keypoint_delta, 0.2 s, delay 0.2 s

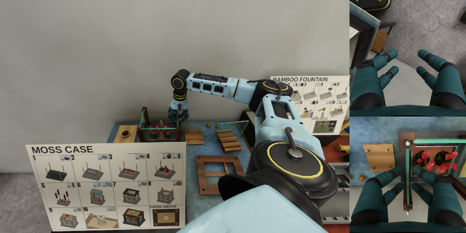R 17 477 477, -4 100 1, -100 -4 -2, 14, tips 18 -15 131, 19 15 132, -19 15 131, -19 -15 131. L -551 401 -23, 0 100 0, -84 0 -55, 36, tips 19 26 131, 19 -26 131, -19 -26 131, -19 26 131. Base. Head -39 44. Camera 653, 0 70 72, 100 0 0

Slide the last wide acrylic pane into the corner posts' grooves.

R541464498494500494510501507t500504498i500494498m500495498r500505498 L500500500t500500500i500500500m500500500r500500500 B500500500
